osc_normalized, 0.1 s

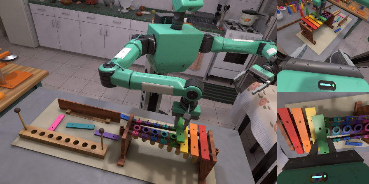R 637 -212 240, 0 0 -100, -42 -91 0, 31. L 544 187 358, 6 -81 -59, -100 -7 0, 110. Base. Camera 1070 -603 811, -75 29 -60, 29 95 10

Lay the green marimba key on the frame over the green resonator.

[0.013, -0.035, -0.019, 0.004, 0.003, -0.025, 0.54, 0.000, 0.000, 0.000, 0.000, 0.000, 0.000, -1.00, 0.000, 0.000, 0.000]
